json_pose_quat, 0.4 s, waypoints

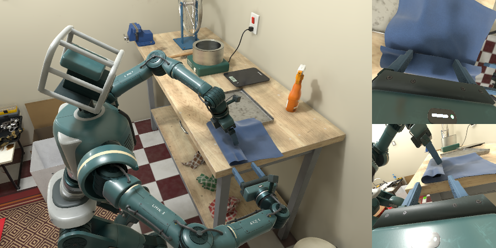R 513 -241 896, 1 100 0, 100 -1 0, 68. L 537 -69 923, 37 0 -93, 0 -100 0, 100. Base. Camera 78 -832 1647, 27 75 -61, 94 -34 -1
{"right": {"position": [0.513, -0.241, 0.896], "rotation": [0.498, -0.501, -0.498, -0.504], "gripper": 0.068}, "left": {"position": [0.537, -0.069, 0.923], "rotation": [0.001, -0.982, 0.000, -0.189], "gripper": 0.100}, "base": [0.000, 0.000, 0.000]}

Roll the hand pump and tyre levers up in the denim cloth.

{"right": {"position": [0.513, -0.238, 0.896], "rotation": [0.496, -0.502, -0.499, -0.503], "gripper": 0.078}, "left": {"position": [0.537, -0.068, 0.924], "rotation": [-0.001, -0.983, -0.001, -0.185], "gripper": 0.090}}
